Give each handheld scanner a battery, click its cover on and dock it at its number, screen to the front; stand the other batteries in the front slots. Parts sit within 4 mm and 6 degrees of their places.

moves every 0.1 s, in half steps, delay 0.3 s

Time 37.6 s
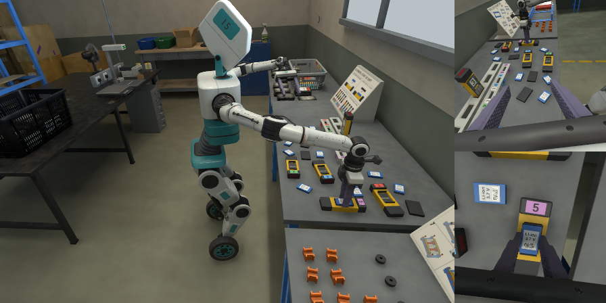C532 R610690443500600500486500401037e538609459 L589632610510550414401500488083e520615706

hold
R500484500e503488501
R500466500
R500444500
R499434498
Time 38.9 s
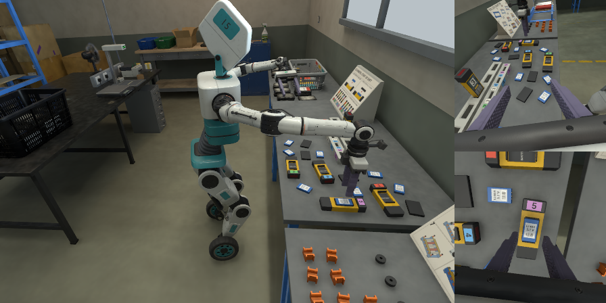C532 R610674443500600500486500401051e536603459 L589632610510550414401500488083e520615706

B500500486
B500500479
B500500472
R497500499 B500500464
L501500497 B500500457
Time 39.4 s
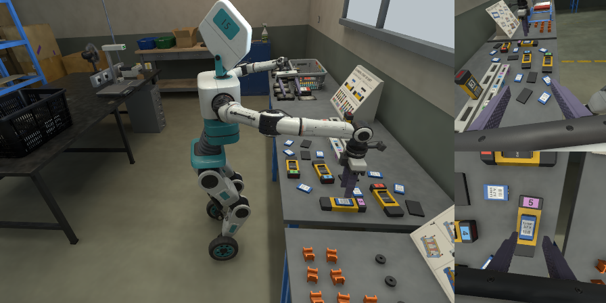C532 R608674441500600500485500401051e534603458 L590632609509550414401500489083e522615705

B500500451
R499502498 B500500446
B500500440
B500500435
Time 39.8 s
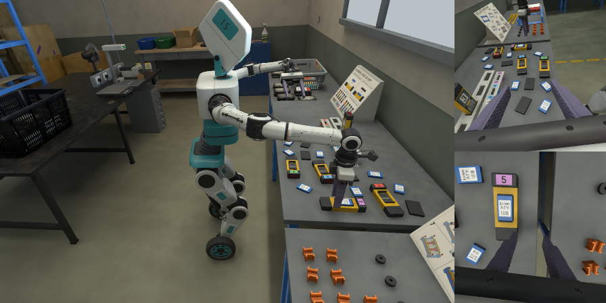C532 R594674429500600500475500403051e520603451 L592633598501550413400500499083e535615699

L499500498 B500500431
R500500500500502500500 B500500427
B500500423
R497500499 B500500421
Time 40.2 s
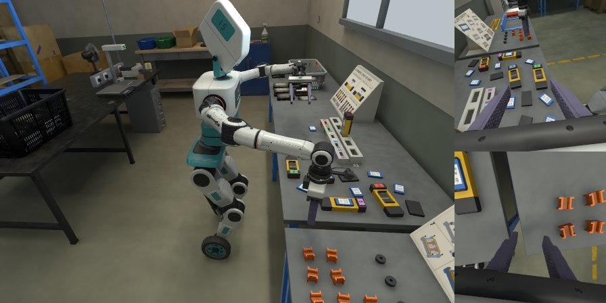C532 R562674408500600500457500410051e497603445 L593633573484550415402500519083e556615686

B500500419
B500500417
L500500500498500501500 B500500416
B500500417
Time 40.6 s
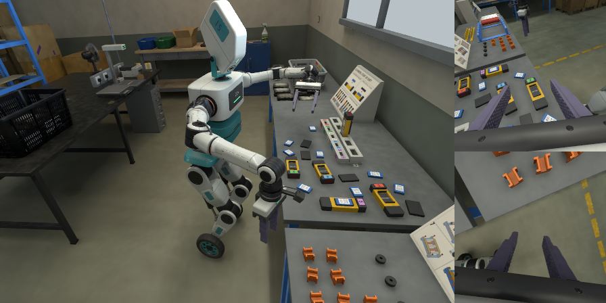C532 R520674391500600500437500423051e465603443 L588633545465550421409500541083e578615664

B500500418
B500500418
B500500420
B500500423
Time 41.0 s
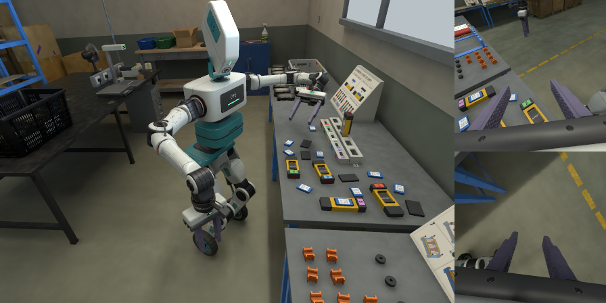C532 R470674386500600500419500441051e430603449 L576633517445549432422500563083e596615634

B500500426
B500500430
B500500434
R502498499 B500500439
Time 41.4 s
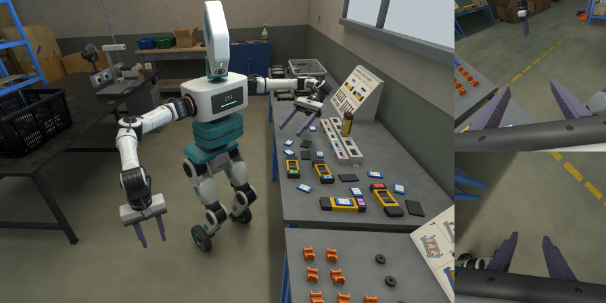C532 R424674392500600500407500462051e400603463 L558633494431549447439500580083e605615603

B500500444
R502500499 L501500502 B500500451
B500500457
B500500463
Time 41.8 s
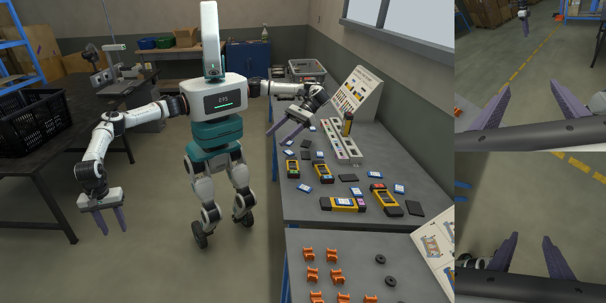C532 R386674405500600500402500482051e378603480 L539633479422549463457500590083e607615576

R502500499 L502500499 B500500470
B500500477
L503500501 B500500484
R504500498500498500500 B500500492
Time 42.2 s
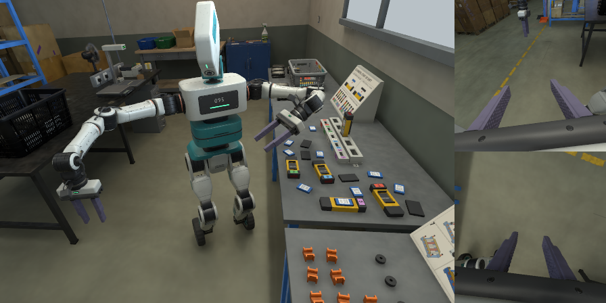C532 R366674417500600500400500494051e365603494 L526633471418549472468500595083e605615558

hold
hold
hold
R498500501
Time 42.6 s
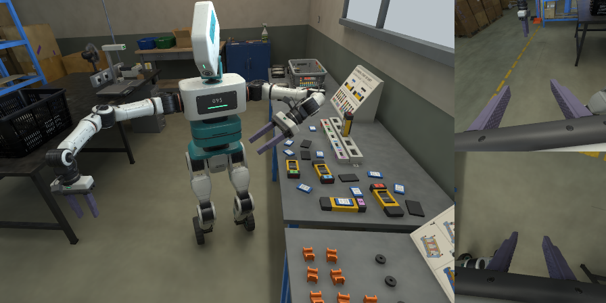C532 R356674424500600500400500500051e361603499 L519633468416549478474500597083e604615551

hold
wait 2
B503500500
B511500502
B523500503
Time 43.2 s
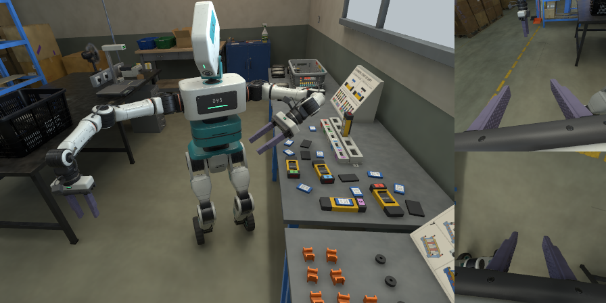C532 R356674424500600500400500500051e362603499 L519633468416549477474500597083e604615551

B535500505
B546500506
B554500507
B560501507
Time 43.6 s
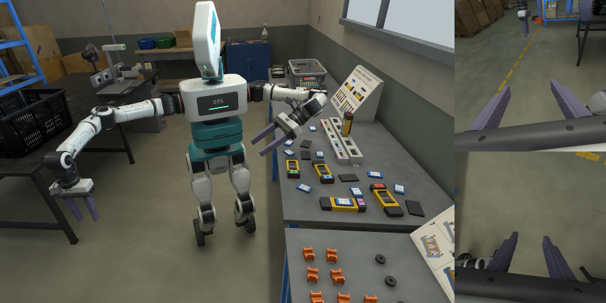C532 R359674417500600500400500499051e363603494 L521632462416549477473500596083e606615547

B563501508
B564501509
B562500509
B558500508
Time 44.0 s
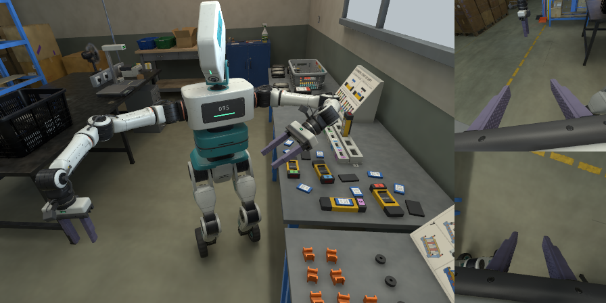C532 R369674391500600500400500497051e371603470 L531633440417549475471500596083e612615528

B552500506
B544500505
B534500504
B522500503
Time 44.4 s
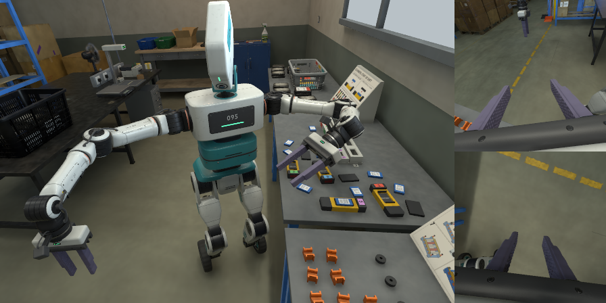C532 R380674366500600500400500494051e382603441 L540633418417549473469500595083e621615506

B510500501
B502500492
B499500476
R496500502 B499500459
